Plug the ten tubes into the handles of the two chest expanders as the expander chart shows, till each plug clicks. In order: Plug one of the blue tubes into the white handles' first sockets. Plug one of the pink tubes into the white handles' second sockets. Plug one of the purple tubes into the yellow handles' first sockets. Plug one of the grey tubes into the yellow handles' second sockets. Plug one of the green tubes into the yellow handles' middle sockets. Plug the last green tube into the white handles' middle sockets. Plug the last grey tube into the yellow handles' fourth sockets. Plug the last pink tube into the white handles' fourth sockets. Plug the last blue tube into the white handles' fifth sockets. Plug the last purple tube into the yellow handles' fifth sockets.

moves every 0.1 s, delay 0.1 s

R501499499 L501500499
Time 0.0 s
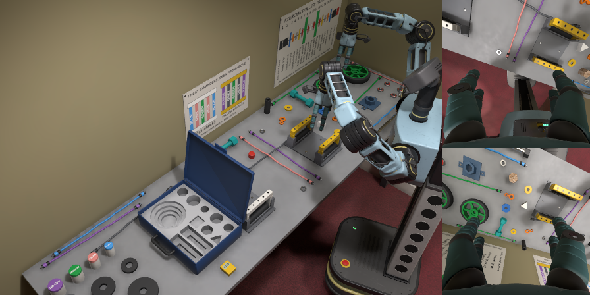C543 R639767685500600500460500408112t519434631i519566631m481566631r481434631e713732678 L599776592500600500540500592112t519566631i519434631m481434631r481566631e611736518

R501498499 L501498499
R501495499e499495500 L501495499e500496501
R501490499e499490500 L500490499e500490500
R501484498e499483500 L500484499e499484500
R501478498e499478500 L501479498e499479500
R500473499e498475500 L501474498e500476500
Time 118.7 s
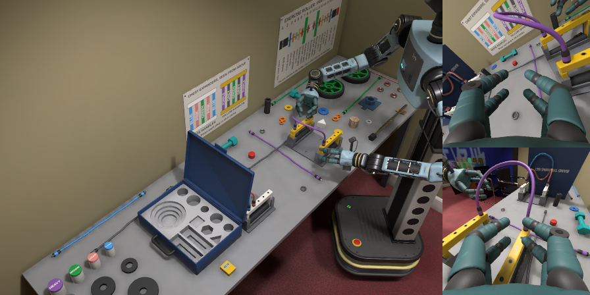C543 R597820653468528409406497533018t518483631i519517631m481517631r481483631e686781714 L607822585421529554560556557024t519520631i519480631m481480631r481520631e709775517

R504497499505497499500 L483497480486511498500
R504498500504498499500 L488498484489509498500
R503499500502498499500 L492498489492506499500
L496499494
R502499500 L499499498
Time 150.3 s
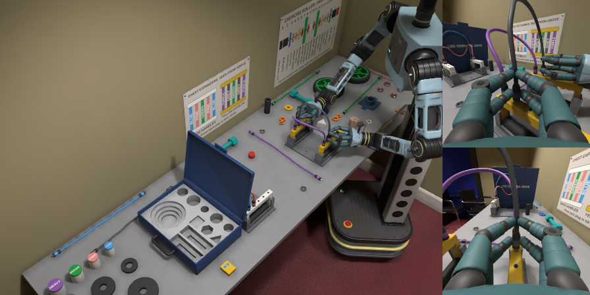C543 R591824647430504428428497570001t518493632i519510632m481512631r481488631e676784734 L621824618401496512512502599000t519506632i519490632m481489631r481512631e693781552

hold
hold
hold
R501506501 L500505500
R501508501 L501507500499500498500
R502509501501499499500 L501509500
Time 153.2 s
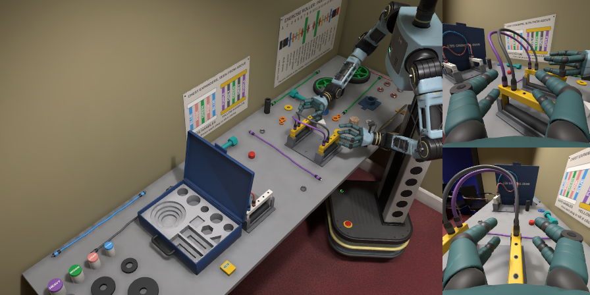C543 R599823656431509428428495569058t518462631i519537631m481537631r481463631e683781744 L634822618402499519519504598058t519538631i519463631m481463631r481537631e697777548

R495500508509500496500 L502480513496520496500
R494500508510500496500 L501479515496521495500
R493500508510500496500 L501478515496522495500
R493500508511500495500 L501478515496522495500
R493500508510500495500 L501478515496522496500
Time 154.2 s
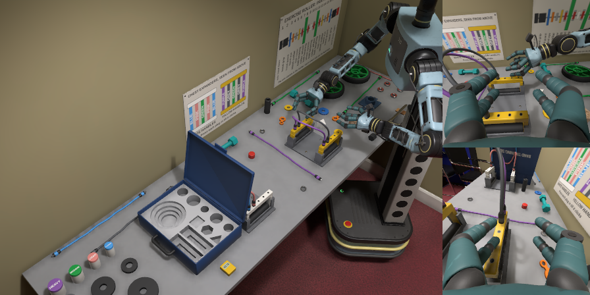C543 R594824663434538435426484565059t518462631i519537631m481538631r481463631e686780746 L636804632432518571573507568060t519538631i519462631m481462631r481538631e684755529

R493499508510500495500 L501478516496522495500
R493500508510500496500 L500478516496522495500
R493500508510500496500 L500478516496522495500
R494500507510500496500 L500478516496521495500
R494499507510500496500 L500480516496520496500
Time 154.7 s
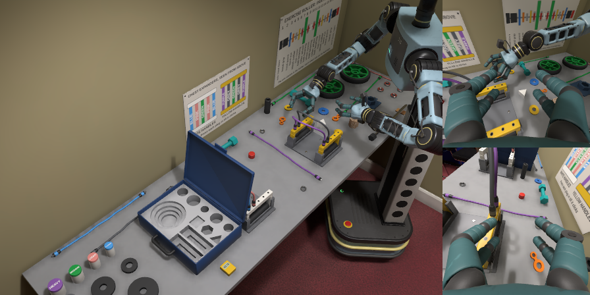C543 R590824667437552442425479562059t518462631i519537631m481538631r481463631e683780746 L636795639460528588591503540060t519538631i519462631m481462631r481538631e679747526

R495499506509500496500 L501482515496518496500
R496499505507500497500 L501486512497513497500
R498500504 L501490508498509498500
R499500502502500499500 L501494504e499505502
hold
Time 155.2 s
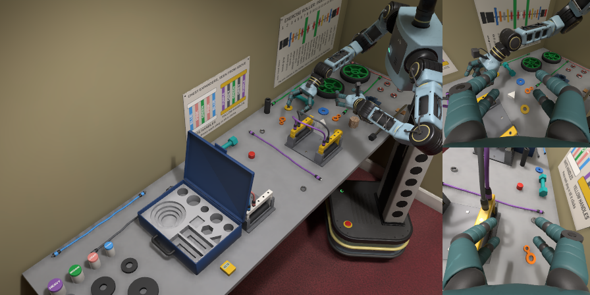C543 R588824669440562449423475559059t518462631i519537631m481538631r481463631e680779745 L636789645484534593598499517060t519538631i519462631m481462631r481538631e673747527

hold
hold
hold
B500500497
B502499489
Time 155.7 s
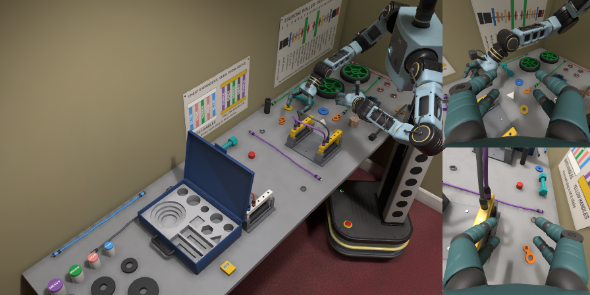C543 R588824669441563449423475559059t518462631i519537631m481538631r481463631e679779745 L636788645486534593599499516060t519538631i519462631m481462631r481538631e674748527

B503497477
B505495464
B506494453
B508493443
B509492436
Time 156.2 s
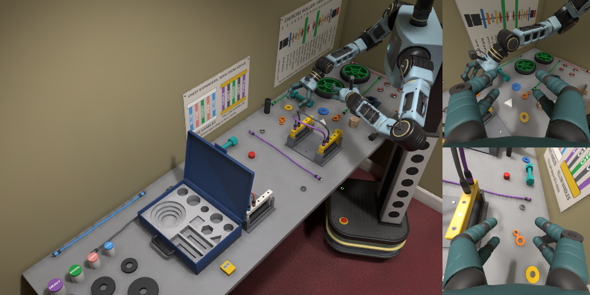C543 R589824684436563456430475567059t518462631i519537631m481538631r481463631e688779749 L635788654495534594600499505060t519538631i519462631m481462631r481538631e659748533

B509491430
B509490426
B510490424
B510490424
B510490426
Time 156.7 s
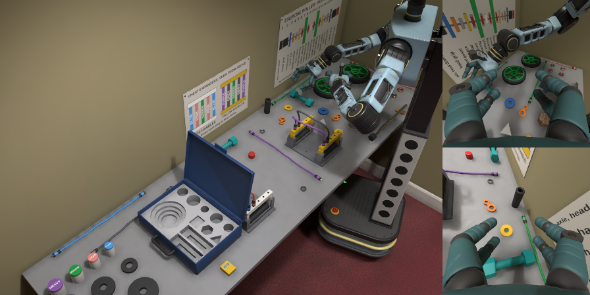C543 R600824723426563477453475585059t518462631i519537631m481538631r481463631e711779757 L635788682523534591597499476060t519538631i519462631m481462631r481538631e626748556

B509491431
B508492438
B507493447
B506495456
R501499499 B504496467
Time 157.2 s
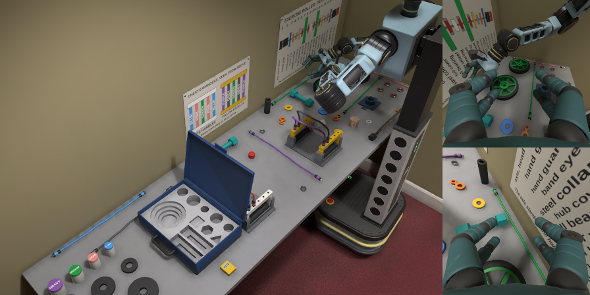C543 R617824752422563495474475593059t518462631i519537631m481538631r481463631e734779758 L642788704544534583589499453060t519538631i519462631m481462631r481538631e602748584

B503498480
B501499492
hold
hold
hold
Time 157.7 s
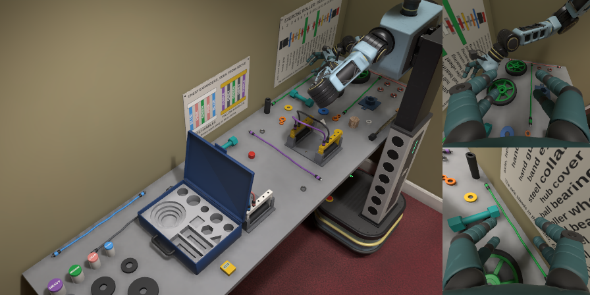C543 R622824757422563499479475595059t518462631i519537631m481538631r481463631e741779757 L644788708548534581586499449060t519538631i519462631m481462631r481538631e597748593

hold
hold
R502501502500500499500t500488500i500512500m500512500r500488500 L497503500499500501500t500512500i500488500m500488500r500512500
R504502503501499497500t500480500i500520500m500520500r500480500 L493506501497501503500t500515500i500485500m500485500r500515500
R506504507502498493500 L484513502494502506500t500512500
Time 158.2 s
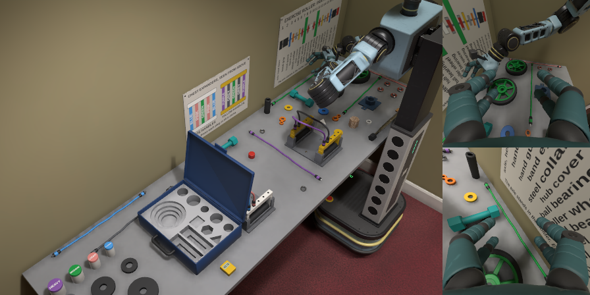C543 R622825757422563499479475595064t518459631i519540631m481540631r481460631e741779757 L643788708548534581586499449065t519541631i519460631m481460631r481540631e597748593

R508506511503496490500 L477519504491504509500
R510508516504495487500 L468525506489505511500
R512510519505495485500 L463529507487505513500i500499500
R513511520505495484500 L460532507486505515500
R514511519505495484500 L460532507485505515500
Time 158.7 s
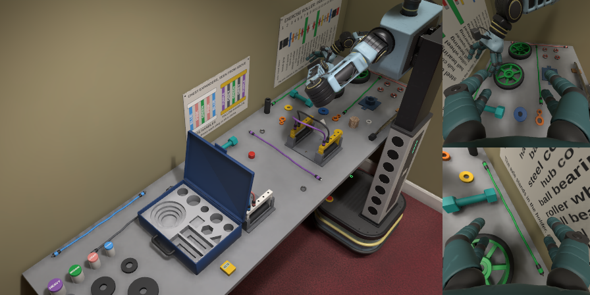C543 R626829764434576499469474591098t518442631i519557631m481557631r481443631e738776762 L630799710547553571582503443089t519552631i519447631m481448631r481552631e595750597

R514511519505495484500 L460532507485505515500
R514511519505495483500 L460532507485505515500
R514510520505494484500 L460532507485505515500
R514510520504494484500 L460531506485504515500
R515509519503493485500 L461529504484503515500
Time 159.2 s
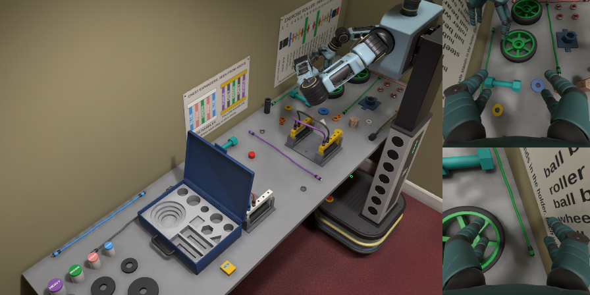C543 R632834773455589501455477586099t518442631i519557631m481557631r481443631e733772767 L612814712538576552576507435089t519552631i519447631m481448631r481552631e592756608

R516508519503493485500 L462527502484501515500
R517507519503493485500 L463526501483500514500
R518507519502493485500 L463526501483500514500
R518506519502492486500 L463526501483500514500
R517507519502492486500 L463526502483500514500
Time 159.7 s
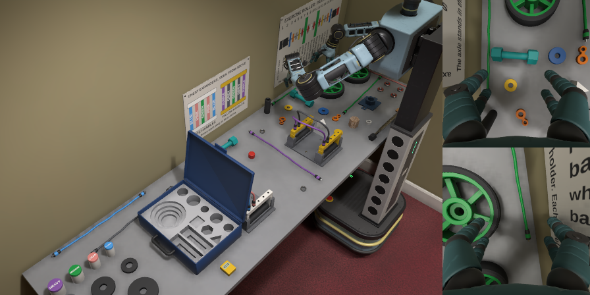C543 R639838782476597501441485580099t518442631i519557631m481557631r481443631e728770770 L594827713522593530573504432089t519552631i519447631m481448631r481552631e590759620

R517507519502492486500 L463526501483500514500
R517507518502493486500 L464526501483500514500
R516506517502493487500 L467524501485500513500
R514505514502494488500 L471521501487500512500
R511503511502496491500 L478515500490500509500
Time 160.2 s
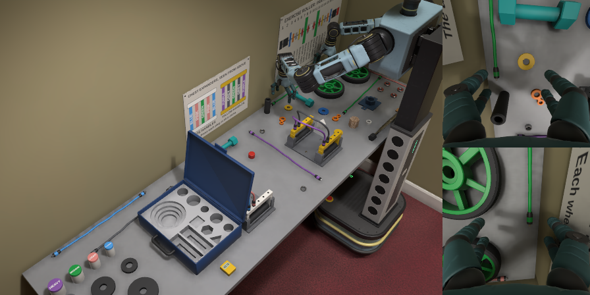C543 R646841789494600502431495572099t518442631i519557631m481557631r481443631e722767771 L579838713506600507572501431089t519552631i519447631m481448631r481552631e590762637

R508502507501497494500 L486510500493500507500
L493505499
hold
hold
hold
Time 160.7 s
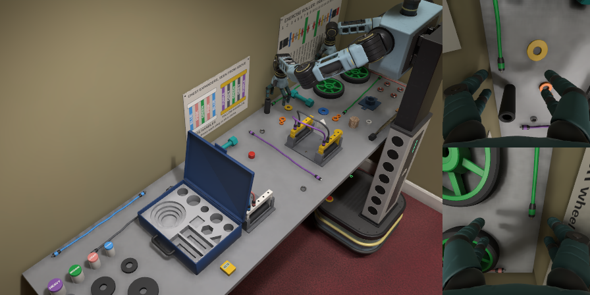C543 R649842793503600503428500569099t518442631i519557631m481557631r481443631e719766772 L572842713497600496572500431089t519552631i519447631m481448631r481552631e591762644

R501505499 L500506499
R502512498 L500513498
R503522498501500499500 L499522497
R503528498 L499528497
R503528498 L499528497
R502523499 L499523498
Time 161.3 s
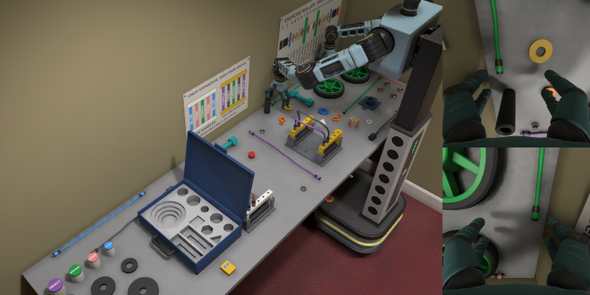C543 R650848793503600503428500569099t518442631i519557631m481557631r481443631e717768770 L572848712497600496572500431089t519552631i519447631m481448631r481552631e594764646

R502515499 L500515498
R501507499
R501502499 L501502499
hold
hold
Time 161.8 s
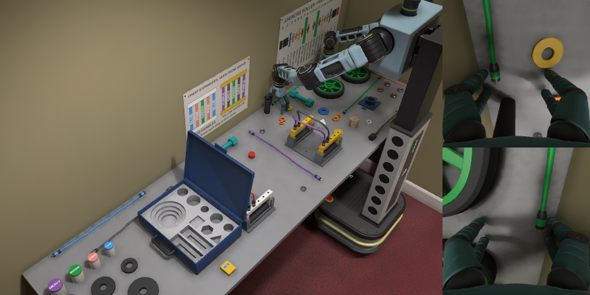C543 R650856793504600504428500569099t518442631i519557631m481557631r481443631e715770768 L571856712497600497572500431089t519552631i519447631m481448631r481552631e596767649

Rt500506500i500493500m500494500r500506500 Lt500494500i500506500m500506500r500493500
Rt500512500i500487500m500488500r500512500 Lt500488500i500512500m500512500r500487500
Rt500512500m500488500r500512500 Lt500488500i500512500m500512500r500487500
Rt500512500i500488500m500488500r500512500 Lt500488500i500512500m500512500r500488500
Rt500512500i500488500m500488500r500512500 Lt500488500i500512500m500512500r500488500
Rt500512500i500488500m500488500r500512500 Lt500488500i500512500m500512500r500488500
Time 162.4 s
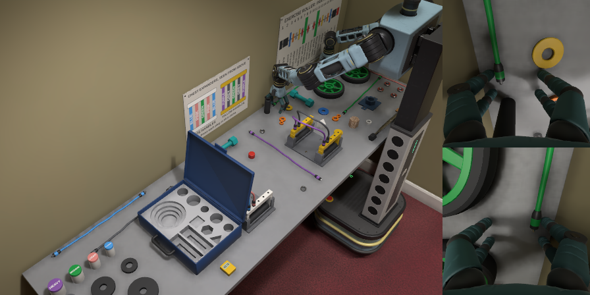C543 R650856793504600504428500569073t518456631i519545631m481545631r481455631e715770768 L571856712497600497572500431064t519539631i519459631m481460631r481540631e596767649

Rt500512500i500488500m500488500r500512500 Lt500488500i500512500m500512500r500488500
Rt500512500i500488500m500488500r500512500 Lt500488500i500512500m500512500r500488500
Rt500512500i500488500m500488500r500512500 Lt500495500i500512500m500511500r500489500
Rt500511500i500488500m500488500r500512500 Lt500495500i500506500m500506500r500495500
Rt500505500i500495500m500495500r500505500 Lt500499500m500502500
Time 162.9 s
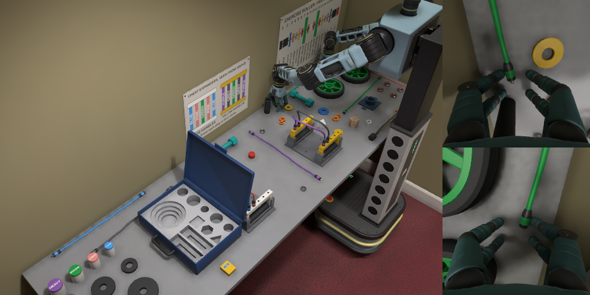C543 R650856793504600504428500569040t518473631i519529631m481530631r481471631e715770768 L571856712497600497572500431032t519522631i519474631m481475631r481524631e596767649

Rt500503500i500495500m500494500r500505500 Lt500493498i500509497m500509497r500491497
Rt500503499i500495499m500495499r500505499 Lt500499500i500502500m500502500r500499500
Rt500509497i500487496m500487496r500513496 Lt500494498i500510497m500510497r500491497
Rt500503499i500496499m500496499r500504499 Lt500501501i500499501m500498501r500502501
Rt500498501i500501501m500502501r500498501 Li500498501
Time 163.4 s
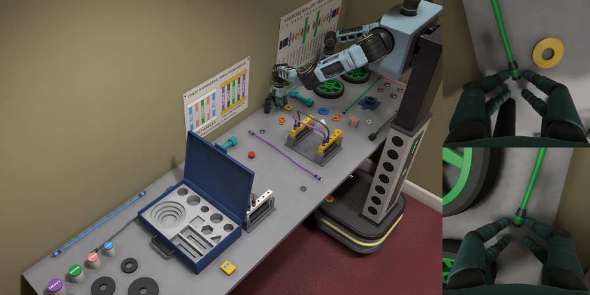C543 R650856793504600504428500569021t518482631i519519631m481519631r481481631e715770768 L571856712497600497572500431019t519518630i519483630m481483630r481517630e596767649

Rt500495502i500505502 L500500499
R501501499 L500501499
R501503499i500502500 L501503499
hold
hold
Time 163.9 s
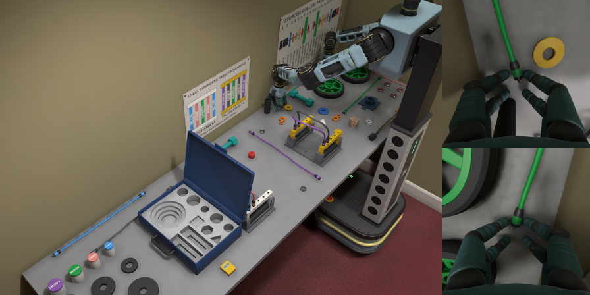C543 R650856793504600504428500569021t518481631i519519631m481518631r481482631e715770767 L571856712497600497572500431020t519518631i519482631m481482631r481518631e596767649

R500502500 Lt500501500
Rt500505500i500496500m500495500r500505500 Lt500496500i500505500m500505500r500496500
hold
Ri500496500m500495500r500505500 Lt500496500m500505500r500496500
Rt500505500i500496500m500495500r500505500 Lt500495500i500505500m500505500r500496500
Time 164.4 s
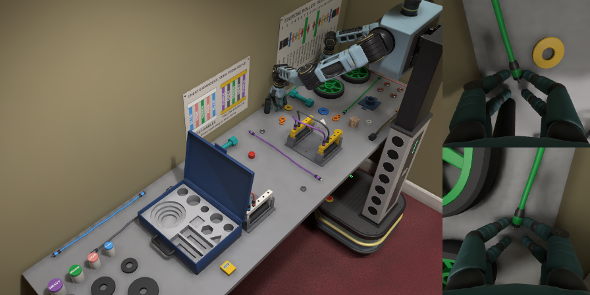C543 R651856792504600503428500569017t518484631i519517631m481515631r481485631e715770767 L571856712497600497572500431016t519515631i519483631m481485631r481516631e596767649

Rt500505500i500496500m500495500r500505500 Li500505500m500505500r500496500
Rt500501500i500501500m500495500r500505500 Lt500501500i500501500m500505500r500496500
Rm500495500r500505500 Lm500505500r500496500
Rm500495500r500505500 Lt500501500m500505500r500496500
Rt500502499i500498499m500499499r500501499 Lm500504500r500496500
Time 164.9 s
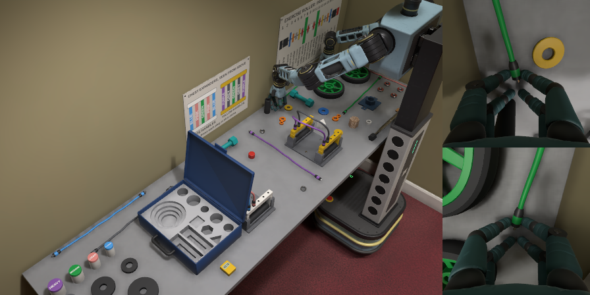C543 R650856792503600503428500569014t518485631i519516631m481509631r481491631e714770767 L571856712497600497573500431014t519514631i519484631m481492631r481510631e596767649

Rt500512495i500483493m500485492r500514492 Lm500503500r500496500
Rt500521490i500470484m500473482r500527482 Lt500496499i500507498m500507497r500494498
Rt500526486i500463476m500466474r500534474 Lt500486494i500522490m500521488r500480489
R501501499 Lt500477487i500535479m500533476r500468477
Rt500523487 Lt500475486i500537476m500535472r500465473
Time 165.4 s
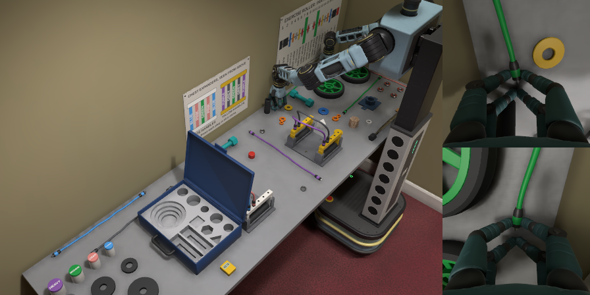C543 R650856793503600503428500569008t518489630i519513630m481505630r481495629e714770767 L571856712497600497572500431010t519513631i519486631m481495631r481507631e596767649

Lt500476486i500536476
hold
Lt500477487
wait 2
R500500500t500512494i500480490m500482489r500518489 L501501499t500488494i500520490m500519488r500481489
R498500502t500499500i500499500m500499500r500499500 L500500499t500499500i500499500m500500501r500499500
R497500503t500498500i500502500m500502500r500498500 Lt500502500i500498500m500498500r500502500
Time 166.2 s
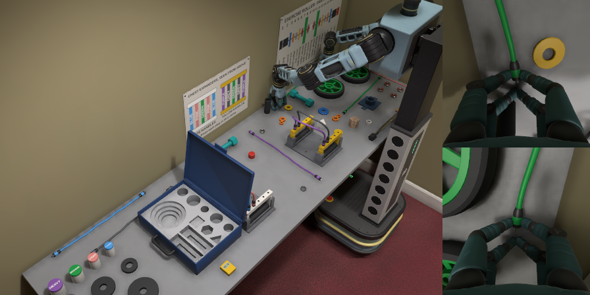C543 R650856793503600504428500569008t518489630i519513630m481505630r481495629e715770767 L571857712497600497573500431008t519511630i519487630m481496630r481506630e596767649

R497499503t500497500i500505500m500504500r500496500 L499500500t500504500i500496500m500496500r500504500
R498500502500500500500t500495500i500507500m500510500r500491500 Lt500507500i500494500m500489499r500510500e499497504
R499499501t500494501i500508501m500510501r500490501 L500499500t500508501i500492501m500488500
R500498500t500494501i500508501m500509501 L501498499t500508501i500491501r500508500
R500496499t501495501i500507501 L502496499t500506501i500492501
